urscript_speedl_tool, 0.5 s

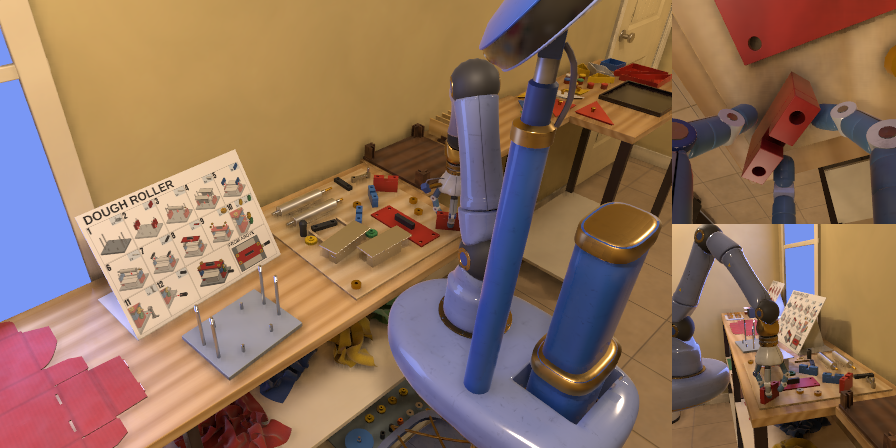R 314 864 1248, 1 100 1, 16 -1 99, 46, tips 0 -31 147, 26 15 147, -27 16 147. Base. Camera 909, 0 58 82, 100 1 0

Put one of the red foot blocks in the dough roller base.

speedl(in_tool([0.000, 0.000, 0.000, 0.00, 0.00, 0.00]), a=5)
rq_move(206)
set_thumb([0.000, 0.018, 0.000])
set_index([-0.015, -0.008, -0.001])
set_middle([0.014, -0.007, 0.000])
set_base([0.000, 0.000, 0.000])
